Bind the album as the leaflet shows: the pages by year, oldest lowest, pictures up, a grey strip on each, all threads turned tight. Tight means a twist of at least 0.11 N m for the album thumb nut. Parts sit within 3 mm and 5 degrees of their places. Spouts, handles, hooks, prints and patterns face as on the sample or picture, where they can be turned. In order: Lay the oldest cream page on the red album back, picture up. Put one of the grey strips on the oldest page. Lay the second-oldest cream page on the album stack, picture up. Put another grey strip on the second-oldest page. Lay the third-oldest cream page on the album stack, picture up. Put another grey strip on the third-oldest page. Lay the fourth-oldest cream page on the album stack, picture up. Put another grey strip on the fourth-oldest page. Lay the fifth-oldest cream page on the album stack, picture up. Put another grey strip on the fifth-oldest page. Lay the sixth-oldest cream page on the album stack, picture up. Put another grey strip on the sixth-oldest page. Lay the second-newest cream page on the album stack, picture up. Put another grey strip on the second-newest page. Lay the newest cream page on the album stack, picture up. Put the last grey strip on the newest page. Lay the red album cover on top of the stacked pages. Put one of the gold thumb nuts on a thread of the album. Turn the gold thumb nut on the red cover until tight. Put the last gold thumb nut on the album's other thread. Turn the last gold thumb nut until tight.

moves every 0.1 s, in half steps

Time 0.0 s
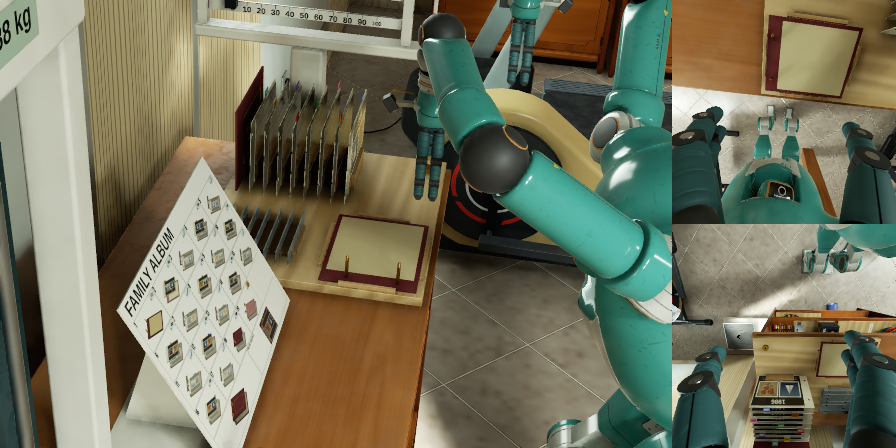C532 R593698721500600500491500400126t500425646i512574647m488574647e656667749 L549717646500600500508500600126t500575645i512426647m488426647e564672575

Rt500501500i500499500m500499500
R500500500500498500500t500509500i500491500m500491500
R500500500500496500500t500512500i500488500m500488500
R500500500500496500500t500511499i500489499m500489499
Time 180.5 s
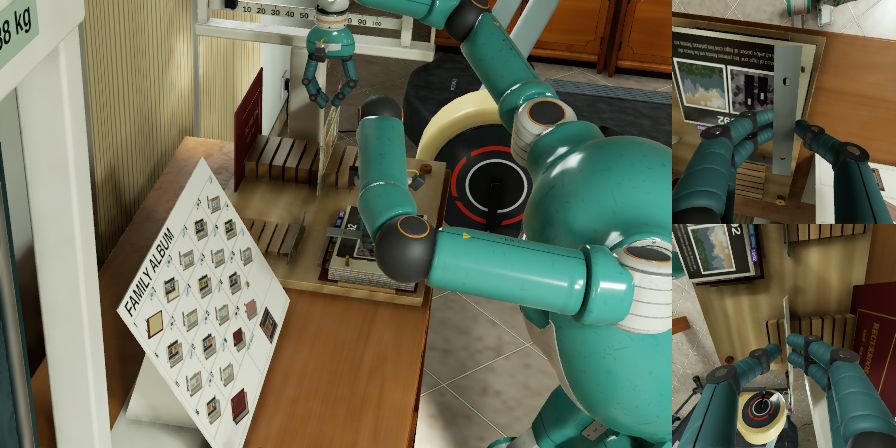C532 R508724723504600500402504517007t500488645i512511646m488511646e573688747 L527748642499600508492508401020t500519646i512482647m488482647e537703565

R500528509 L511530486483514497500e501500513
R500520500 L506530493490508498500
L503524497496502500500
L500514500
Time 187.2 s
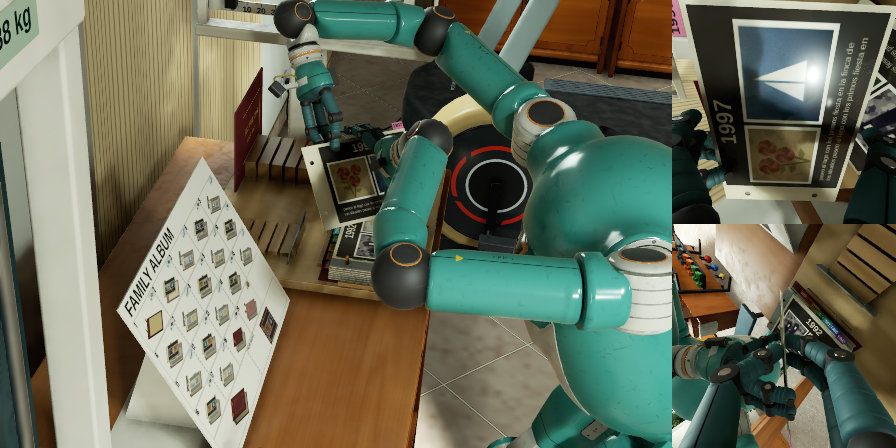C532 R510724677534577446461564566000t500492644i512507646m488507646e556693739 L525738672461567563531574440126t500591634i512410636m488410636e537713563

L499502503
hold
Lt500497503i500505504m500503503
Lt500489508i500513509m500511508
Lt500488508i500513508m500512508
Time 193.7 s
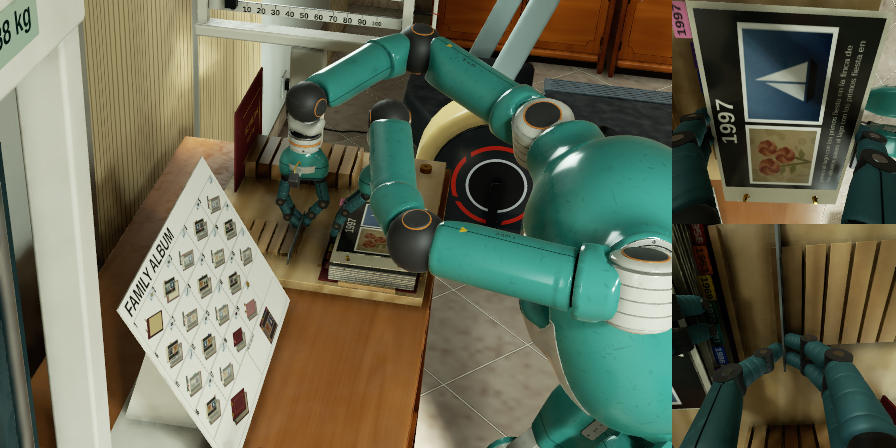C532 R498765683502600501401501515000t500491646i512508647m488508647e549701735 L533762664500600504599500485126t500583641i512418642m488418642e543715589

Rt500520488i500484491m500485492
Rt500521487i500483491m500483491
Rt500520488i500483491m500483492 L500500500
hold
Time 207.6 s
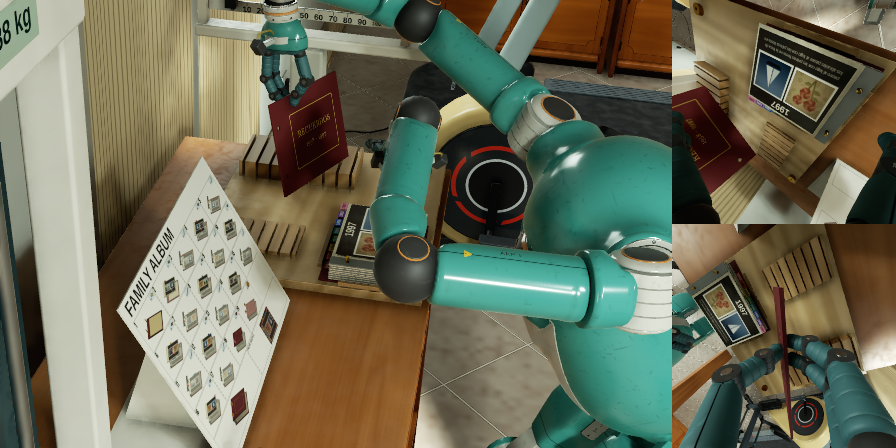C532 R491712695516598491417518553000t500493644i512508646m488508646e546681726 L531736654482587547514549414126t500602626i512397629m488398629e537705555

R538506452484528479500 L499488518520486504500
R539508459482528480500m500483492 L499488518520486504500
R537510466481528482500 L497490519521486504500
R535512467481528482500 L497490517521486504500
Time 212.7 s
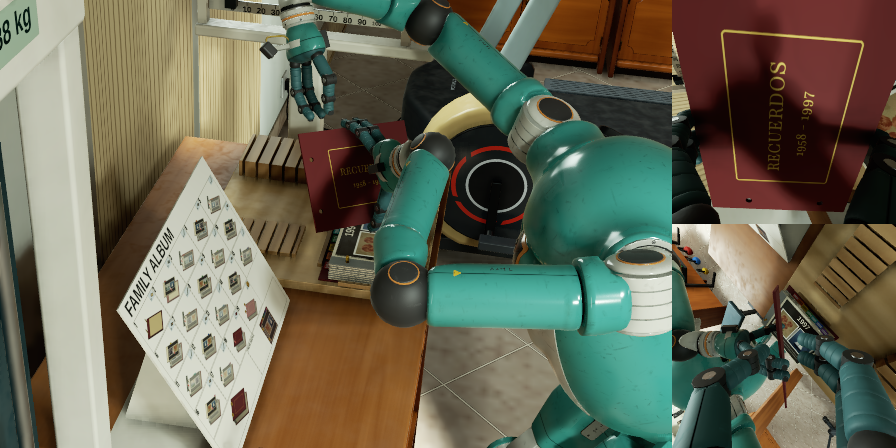C532 R503709682530585456450553569032t500475645i512524647m488524647e552685733 L522736671454558567526581448126t500595632i512407635m488407634e537719560

R471520513513472518500e482490480 L508502499492488488500
R473526512513470520500e482500484 L513504499492484482500
R473530512513470520500e483502486 L513508499489480476500
R472530510513472520500 L514510496486476473500
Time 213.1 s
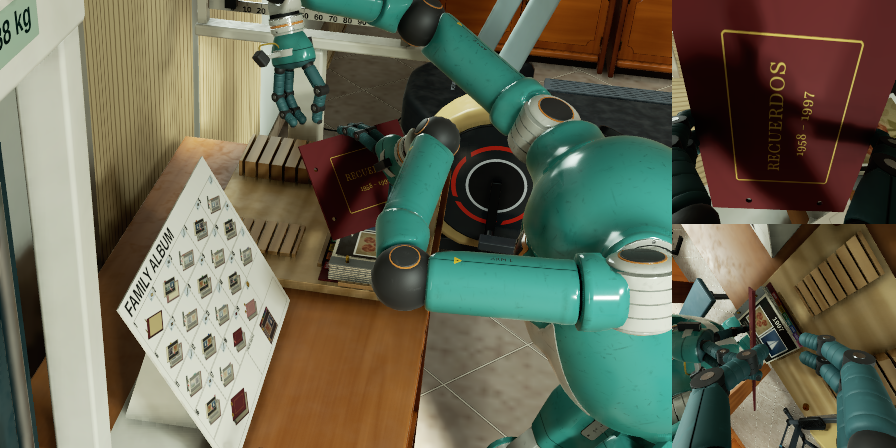C532 R497715686526592471429538559034t500474645i512525647m488525647e548684729 L524738671455569556544572447126t500595632i512408635m488407634e537716566

R472526510513472520500 L514508496486474473500
R472526510513470518500 L514506498487476475500
R472528510513470518500 L514510496486476473500
R473528512513472520500 L513512494486476473500
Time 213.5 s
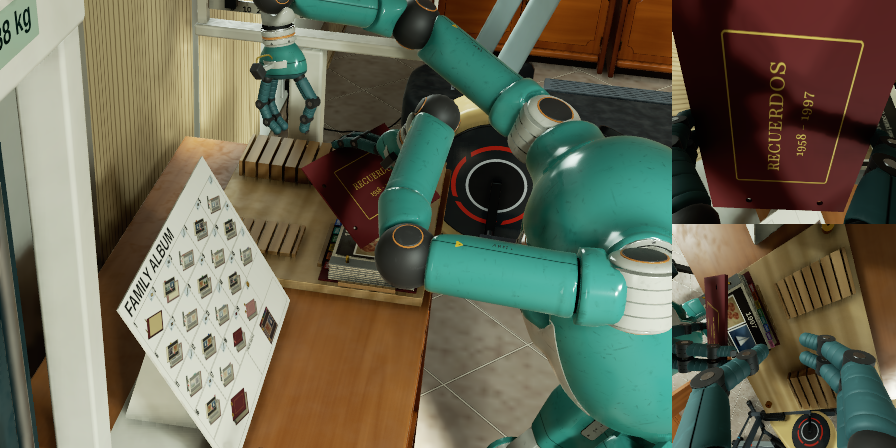C532 R491721689517597485413522544034t500474645i512525647m488525647e546685727 L528740669461583540567556451126t500595632i512408635m488407634e538712574

R474526511513472520500 L511512495486476473500m500510506
R474526511513472520500 L510514493486474473500
R474526511511474519500 L507518492486474473500
R476522511509476516500 L506520493487476475500
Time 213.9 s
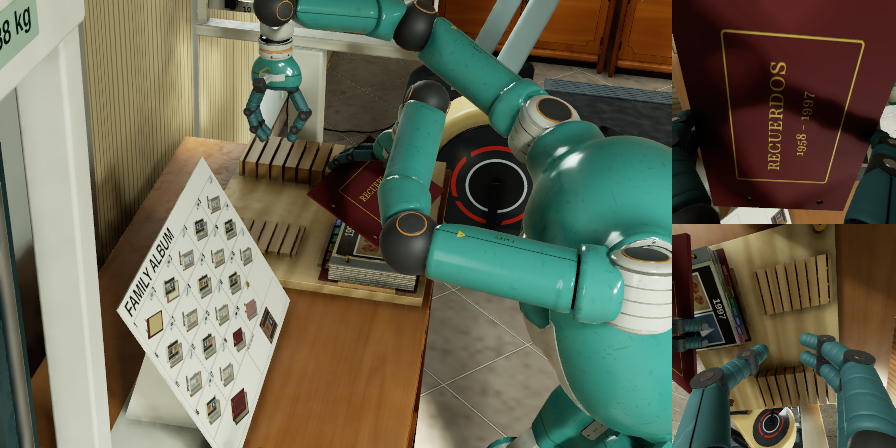C532 R485727691505600496404506527034t500474645i512525647m488525647e546686728 L530744668472593525585536461126t500595632i512408635m488407634e540711581

R484516507508482512500 L504520494487476475500
R489512505506488508500 L503522492486476473500
R493506503503468507500 L503526492486476473500
R496502502502428504500 L500528491486476473500e508500523
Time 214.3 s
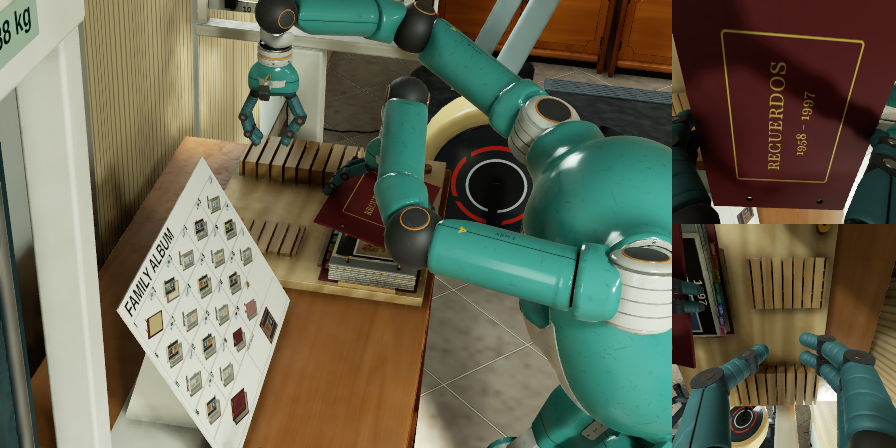C532 R483729693500600500400500504034t500474645i512525647m488525647e546687728 L531749666488599511596514475126t500595632i512408635m488407634e542713587

R501500502501402502500 L500528491488478477500e505488515
R500500500501392502500e500500500 L501530493490482483500e504492514
R501500502503388501500 L500532496492488488500
R500500500503390501500 L500530500498494495500
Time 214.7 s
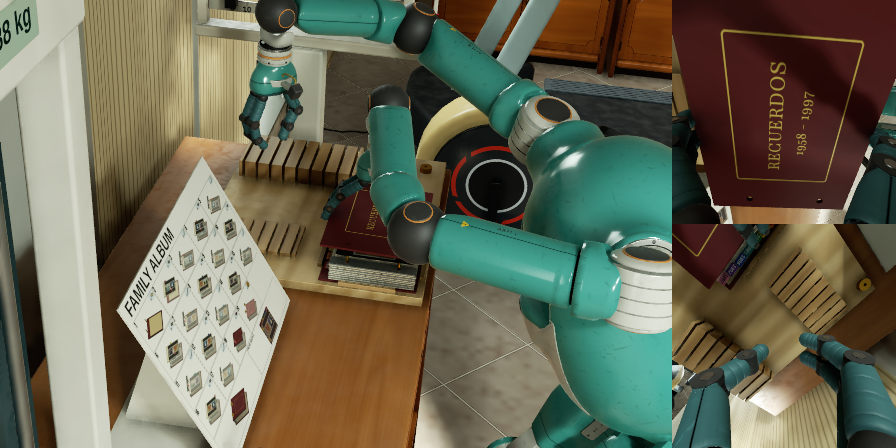C532 R483729693500600500428500431034t500474645i512525647m488525647e546688728 L531756664499600504599501487126t500595632i512408635m488407634e543712590

R500502500501390502500 L500522500
R498500501501388502500e500500500
R498500501503388501500
R500498500503390501500
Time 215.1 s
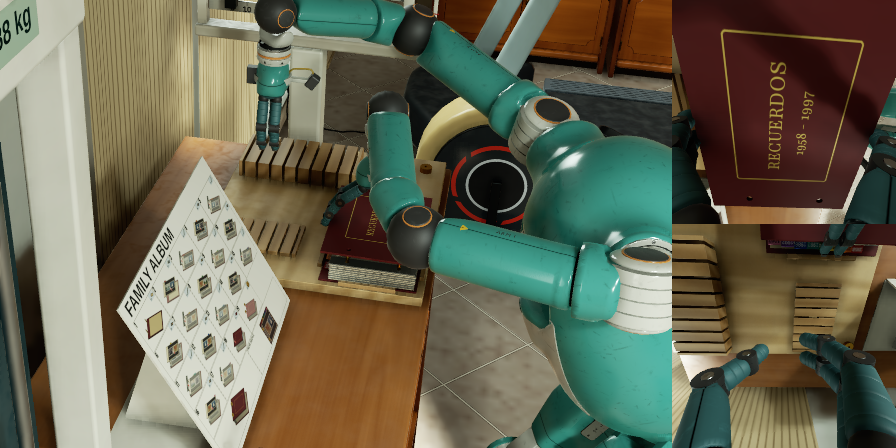C532 R483729693500600500493500400034t500474645i512525647m488525647e545689728 L531758664499600504599501487126t500595632i512408635m488407635e543714590

R500500500501390502500
R497500499501388502500e500502500
R499500498501388502500 L500500500
R499500498501388502500
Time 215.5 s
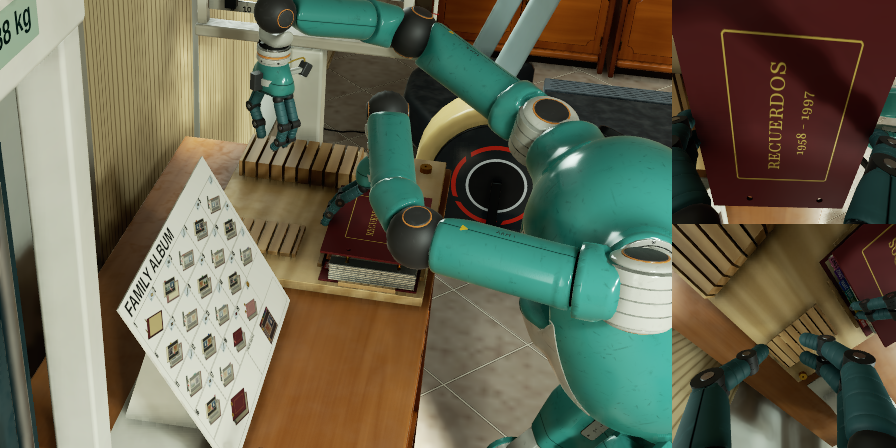C532 R482729693500600500569500427034t500474645i512525647m488525647e545690728 L531758664499600504599501487126t500595632i512408635m488407635e543714590

R500500500503414501500
R500500500503458501500
hold
hold
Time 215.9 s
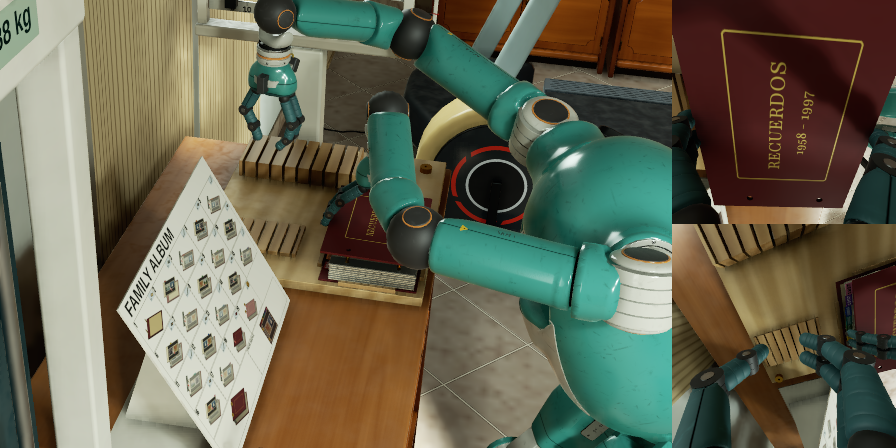C532 R482729693500600501591500459034t500474645i512525647m488525647e544691728 L531758664499600504599501487126t500595632i512408635m488407635e543714590

hold
L498506501497500497500
L497512499494500496500
L500512500
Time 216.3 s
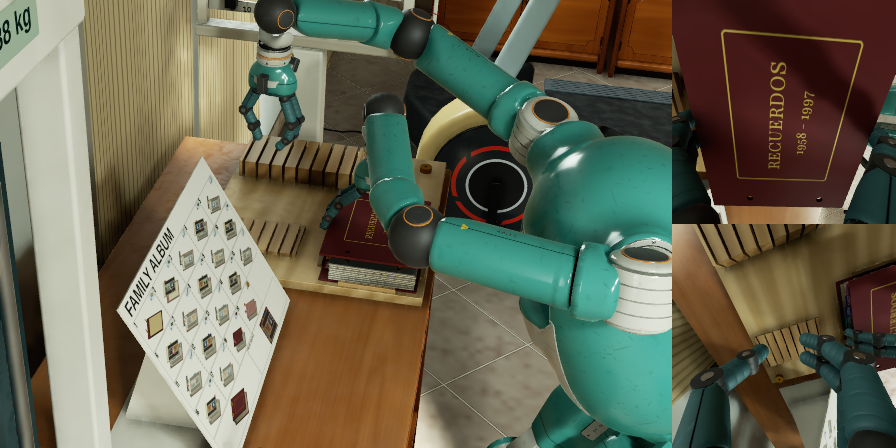C532 R482729693500600501591500459034t500474645i512525647m488525647e544691728 L531759664501600502599499487126t500595632i512408635m488407635e544714591

L500508500499500498500
L500508500
L500508500
L500508500
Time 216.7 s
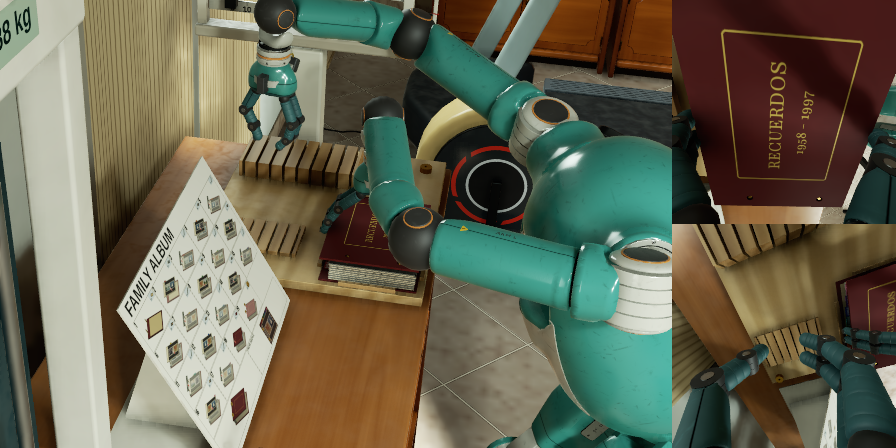C532 R482729693500600501591500459034t500474645i512525647m488525647e544691728 L531761664502600501599498487126t500595632i512408635m488407635e544715591

L500508500
L500508500
L500508500
hold
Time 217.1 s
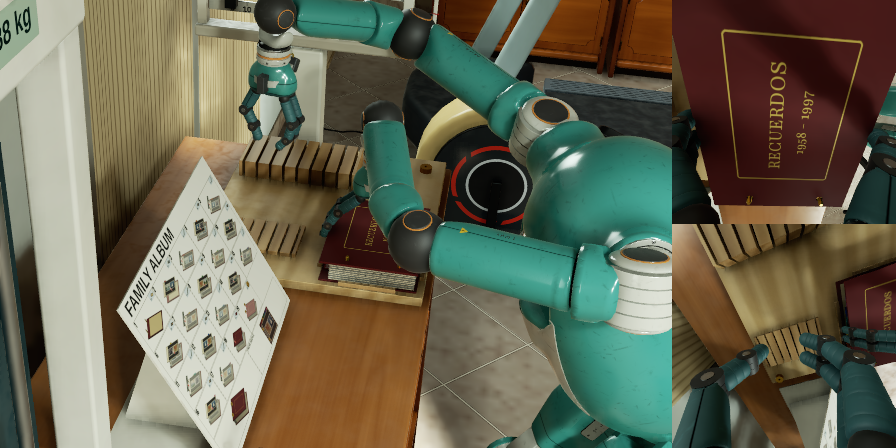C532 R482729693500600501591500459034t500474645i512525647m488525647e544691728 L531763664502600501599498487126t500595632i512408635m488408635e544717591

hold
L500500500
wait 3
Lt500495503i500504502m500505503
Lt500501500i500500501m500500501
Lt500501499i500498499m500498499
Lt500502497i500497498m500497498
Lt500503496i500496497m500496497
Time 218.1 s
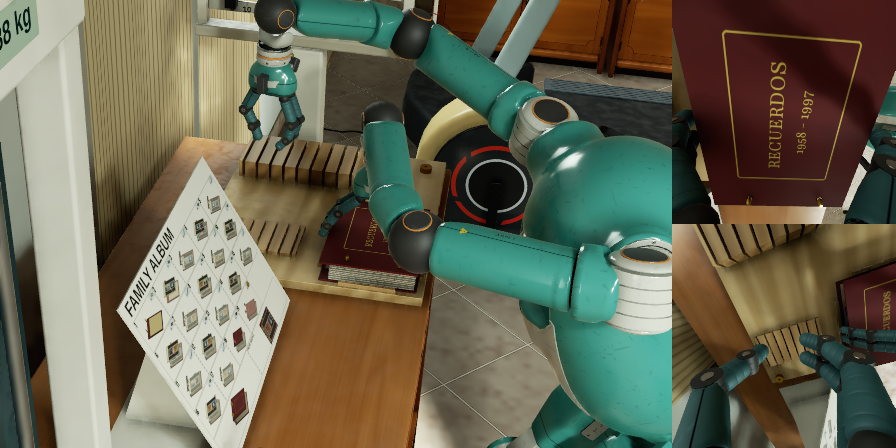C532 R482729693500600501591500459034t500474645i512525647m488525647e544691728 L531763664502600501599498487126t500597630i512405633m488405633e544717591

Lt500505495i500494496m500494496
Lt500503498
hold
Li500497498
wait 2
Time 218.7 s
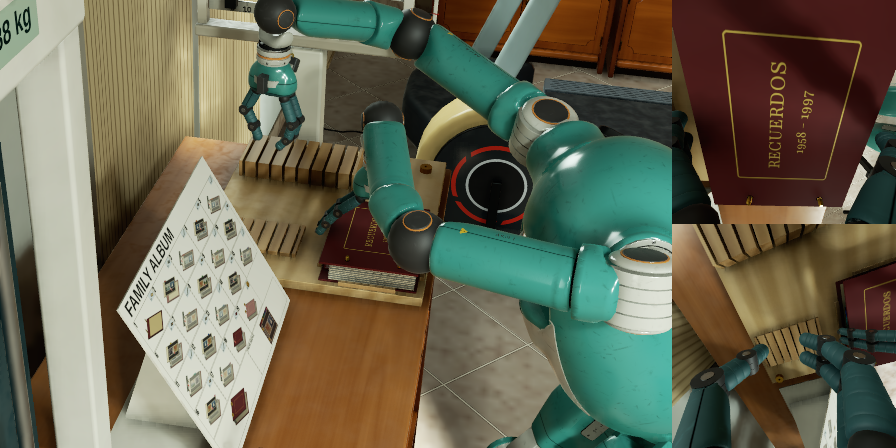C532 R482729693500600501591500459034t500474645i512525647m488525647e544691728 L531763664502600501599498487126t500600627i512400630m488400630e544717591

L500482500
L502462499
L501448493
L502442484e493452490
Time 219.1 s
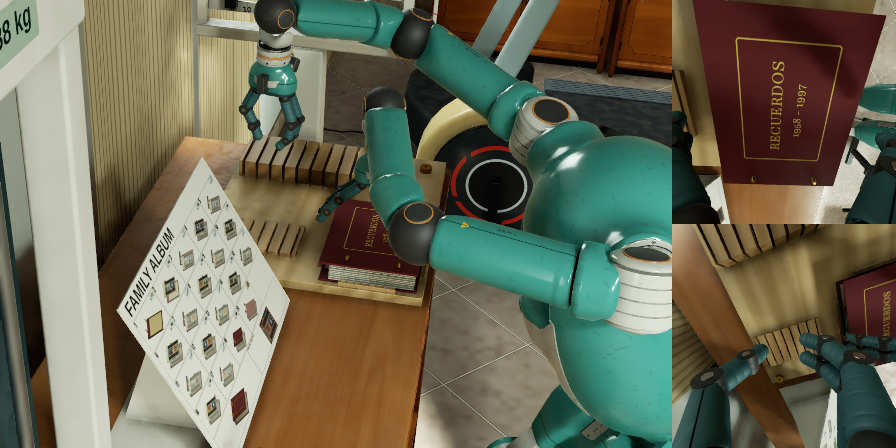C532 R482729693500600501591500459034t500474645i512525647m488525647e544691728 L531755663502600501599498487126t500600627i512399630m488400630e543713591

L503448457498500501500e484446455
R499502498 L506460430e476454427
R492512486499494498500 L508474409e475468406
R482522471499490498500 L509482402500502500500e481468399
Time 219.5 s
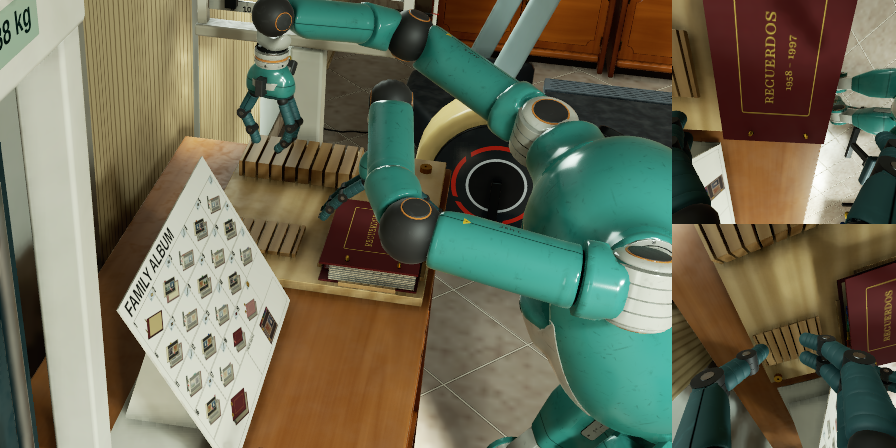C532 R481731691501600500592499462034t500474645i512525647m488525647e544691727 L533747647501600501599500487126t500600627i512399630m488400630e539703577

R470536452500484500500 L507486398e488472396
R460544435500478500500 L510486399
R452548421500474500500 L509486397
R449548415499472498500e449518424 L507488398498500501500e509486402
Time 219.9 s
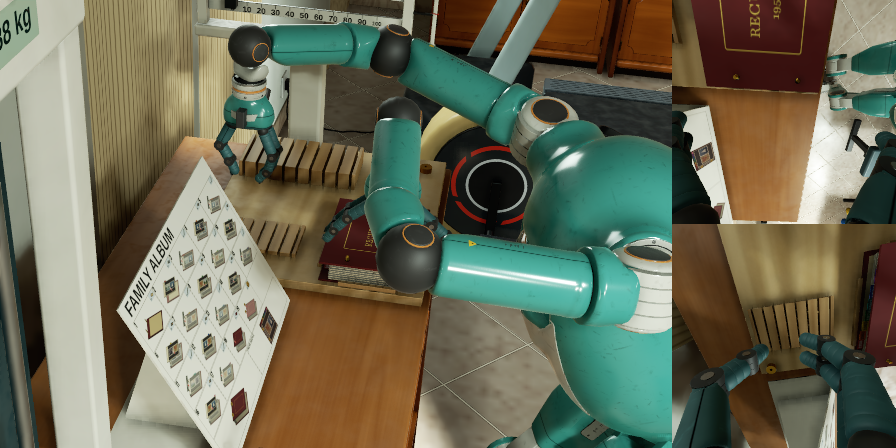C532 R473739679501600500597499475034t500474645i512525647m488525647e535695717 L534744628501600501599500486126t500600627i512399630m488400630e538700554

R446542413499472498500e450514413 L507486398e518470404
R445534411500474500500 L508484400498502501500e524476406
R444532409500474500500 L508486400
R447534416500474500500 L509486402
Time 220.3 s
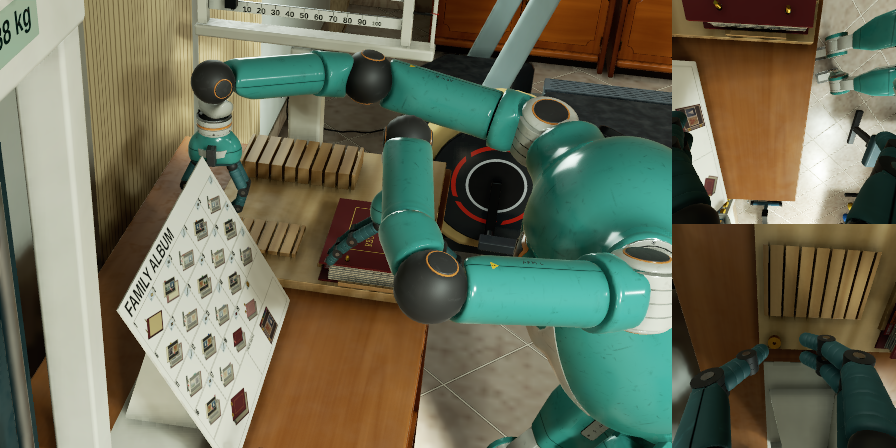C532 R460748657503600500600497498034t500474645i512525647m488525647e524699695 L536741603500600501599501485126t500600627i512399630m488400630e543696532

R464550444502478499500 L507486413
R480562474503482501500 L506490430
R490556498503488501500 L505494452498500501500
R498538505 L502496471
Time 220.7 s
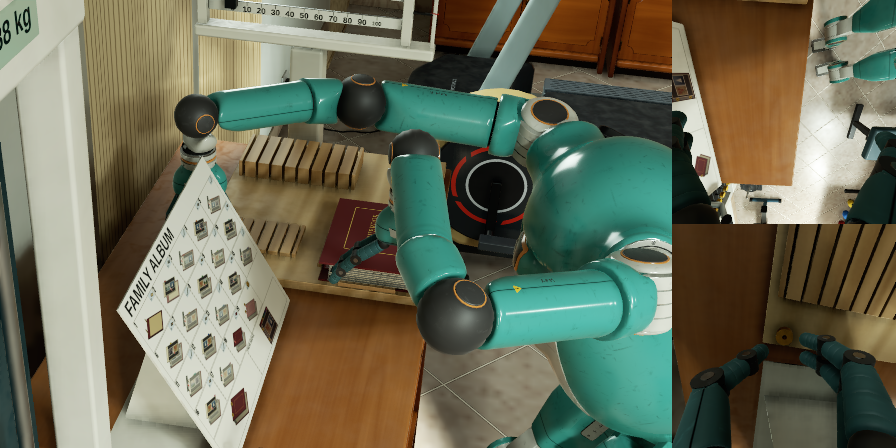C532 R456760652504600503599496510034t500474645i512525647m488525647e521705683 L538739590499600501599501485126t500600627i512399630m488400630e549696518

R499518503500498500500 L501496487
L500498496
R500500500
hold
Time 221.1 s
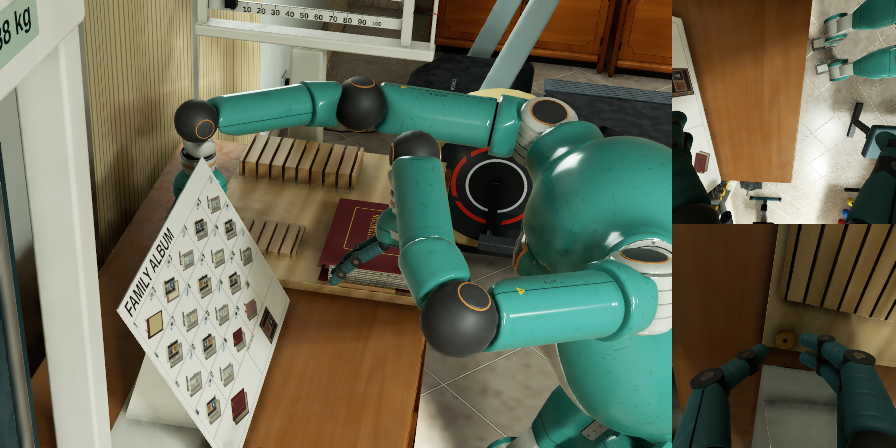C532 R456761652504600503599496510034t500474645i512525647m488525647e521706683 L538738588499600500599501485126t500600627i512399630m488400630e550696516

hold
R500516500
R500532500
R501536497
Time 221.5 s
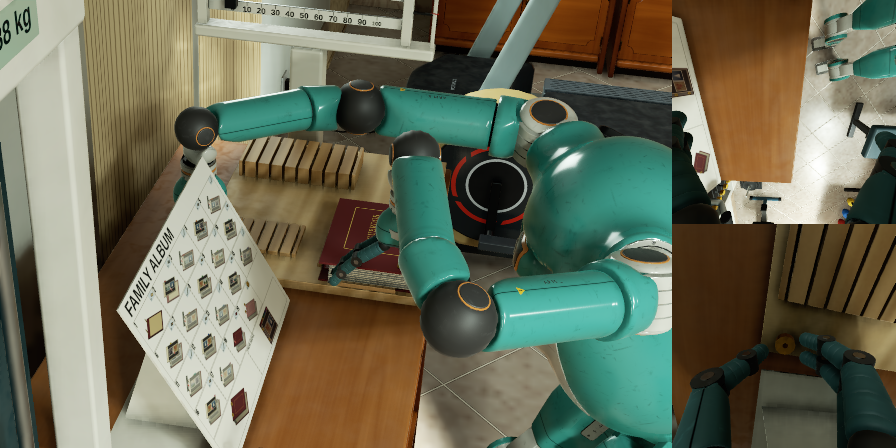C532 R456765652504600503599496510034t500474645i512525647m488525647e521708683 L538738588499600500599501485126t500600627i512399630m488400630e550696516

R499528498
R500516500
hold
hold
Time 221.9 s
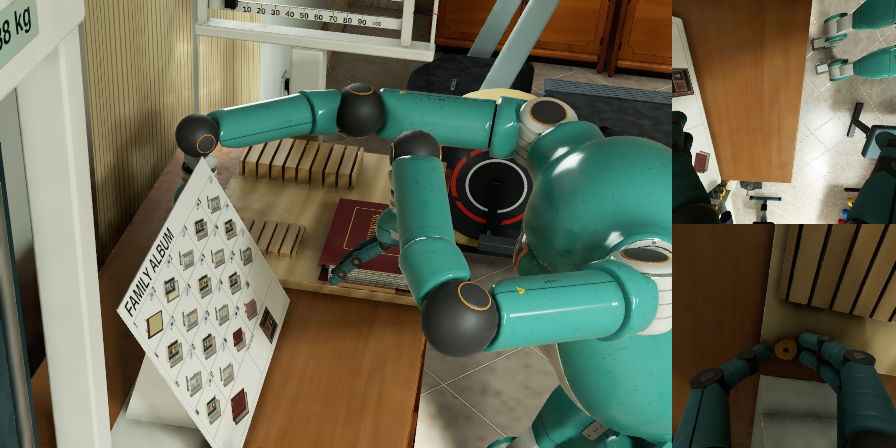C532 R456768652503600503599497510034t500475645i512525647m488525647e521710684 L538738588499600500599501485126t500600627i512399630m488400630e550696516

Rt500499501
Rt500507501i500491500m500491500
Rt500501500i500498499m500498499
Rt500506499i500495499m500495499
Rt500512497i500492498m500492498
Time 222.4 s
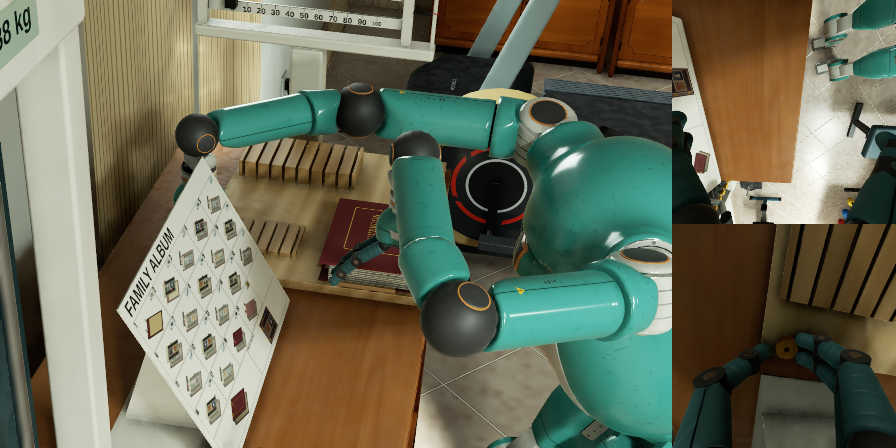C532 R456768652503600502599497510028t500476645i512520646m488521646e521709684 L538738588499600500599501485126t500600627i512399630m488400630e550696516

Rt500514496i500490498m500490498
Ri500492498
Rt500510497i500493498m500493498
Ri500493498
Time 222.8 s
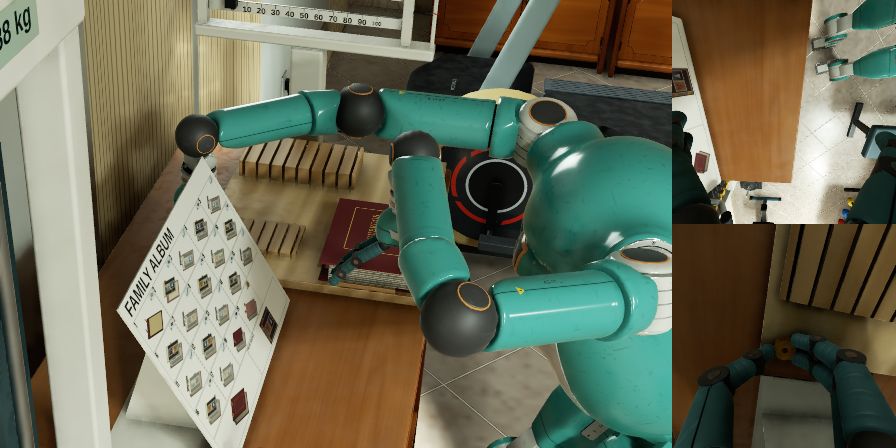C532 R456768652503600503599497510017t500482644i512516646m488515645e521710684 L538738588499600500599501485126t500600627i512399630m488400630e550696516

hold
Ri500493498
Rt500510496
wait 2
R503494501
R503484501
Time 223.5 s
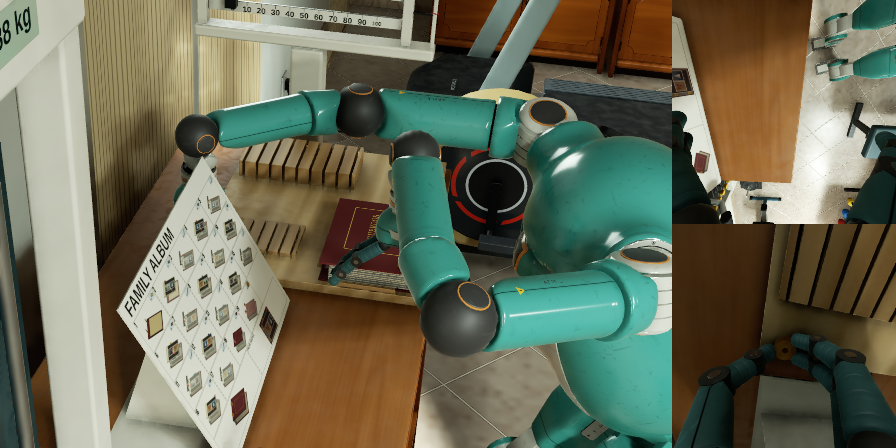C532 R456768652503600503599496510016t500483644i512516646m488515646e521710684 L538738588499600500599501485126t500600627i512399630m488400630e550696516

R500466500
R500454500e502470495
R503438501500498500500
R510428502500496500500
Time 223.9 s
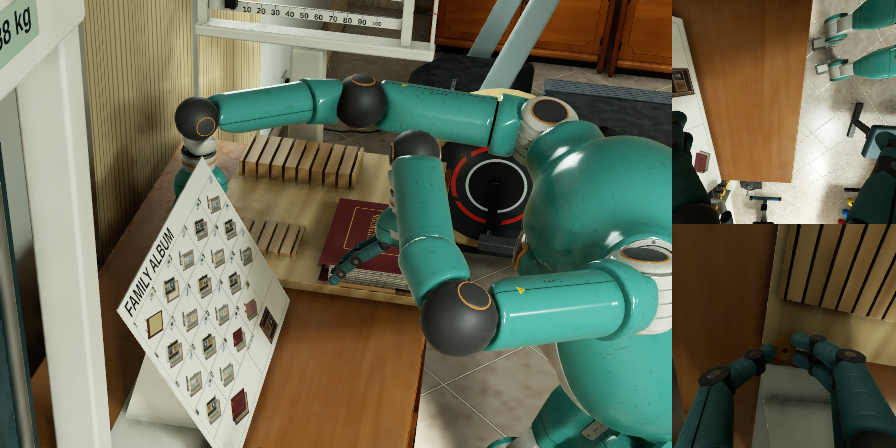C532 R456758652503600503599496511016t500483644i512516646m488515646e521704683 L538738588499600500599501486126t500600627i512399630m488400630e550696516

R535444504500486500500
R560468506498476501500
R579486511498468501500e524486592
R587494509500466500500
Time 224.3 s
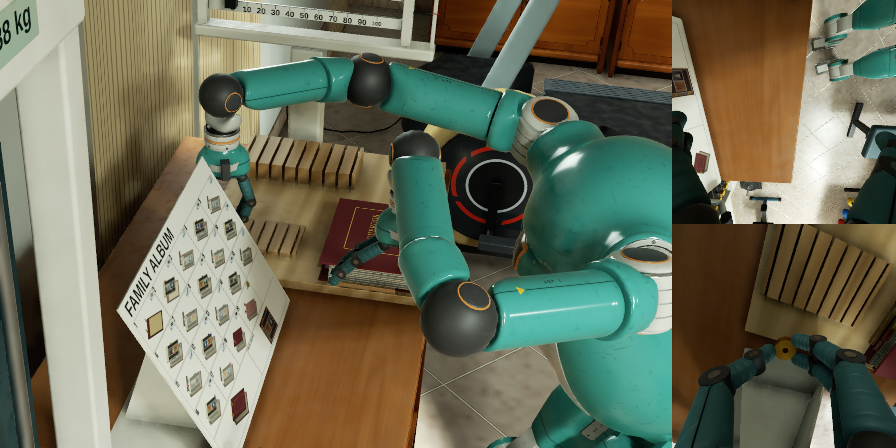C532 R467750653502600502596497527016t500483644i512516646m488515646e525699697 L538738588500600500599501485126t500600627i512399630m488400630e550696516

R589498502500464500500
R588500496497464499500
R586502492499464498500
R586502486500464500500i500492497
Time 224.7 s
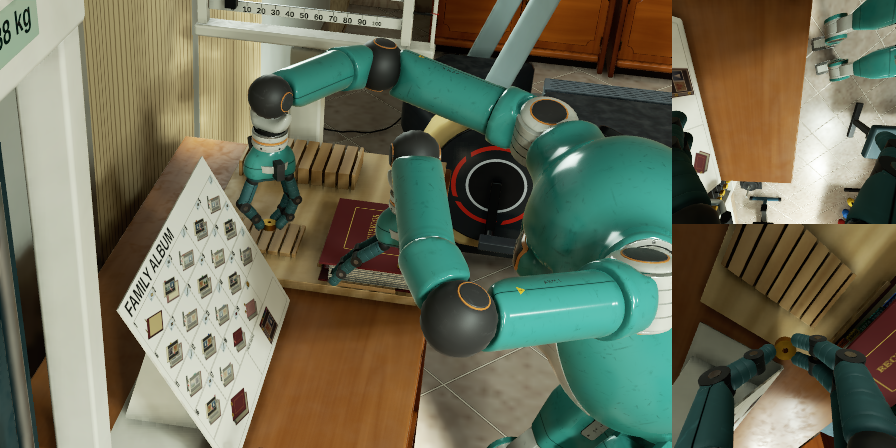C532 R484749653502600502588498548016t500483644i512516646m488515646e530699711 L538738588499600500599501485126t500600627i512399630m488400630e550696516

R587502479500464500500e516490526
R585500475499464498500
R581500475499466498500
R581504475499466498500
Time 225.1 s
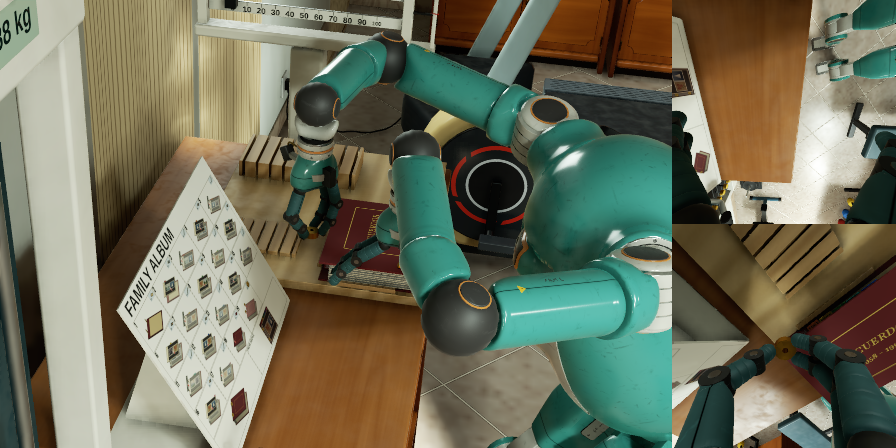C532 R505750648501600502569498572016t500483644i512516646m488515646e533697715 L538738588499600500599501485126t500600627i512399630m488400630e550696516

R573504478497468499500
R560510482498474501500
R539518489500484500500
R517522494
